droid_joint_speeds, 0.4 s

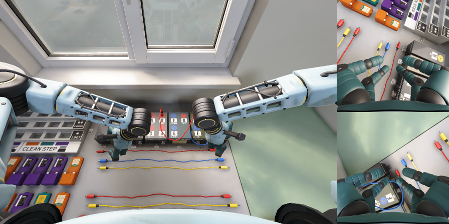R joints 107 34 -124 126 86 -93 -58, 344 -215 152, 0 -51 -86, -84 46 -28, 32, tips 19 -24 109, 19 24 109, -19 16 131, -19 -15 131. L joints 97 29 -124 120 83 -100 -65, 334 228 126, -4 64 -77, 92 32 22, 32, tips 19 24 109, 19 -24 109, -19 -16 131, -19 16 131. Torso joints 724. Base. Head 0 53. Camera 128 0 636, 60 0 -80, 0 -100 0

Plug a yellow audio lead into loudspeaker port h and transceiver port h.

[-0.43, -0.68, -0.34, -0.32, 0.04, -0.31, -0.35, 0.72, 0.000, 0.000, 0.000, 0.000, 0.000, 0.000, 0.000, 0.000, 0.000, 0.000, 0.000, 0.000, -0.28, -0.30, -0.35, -0.09, -0.10, -0.21, -0.23, 0.71, 0.000, 0.000, 0.000, 0.000, 0.000, 0.000, 0.000, 0.000, 0.000, 0.000, 0.000, 0.000, 0.005, 0.000, 0.000, 0.000, 0.00, 0.00]
